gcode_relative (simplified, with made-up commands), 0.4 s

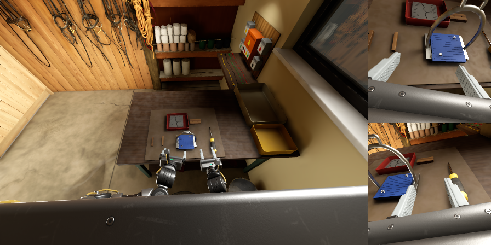R 418 -152 79, 97 7 -24, 8 -100 5, 56. L 413 39 89, 80 -15 -58, -19 -98 -2, 110. Base. Head -2 55. Camera 122 -4 818, 57 -2 -82, -4 -100 0

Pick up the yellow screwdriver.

T1 G91 G1 X-7.2 Y-49.8 Z-18.0 A3.4 B-8.2 C-4.3 S56.4
T2 G91 G1 X4.8 Y-63.8 Z-18.6 A-1.0 B-0.3 C9.9 S110.0
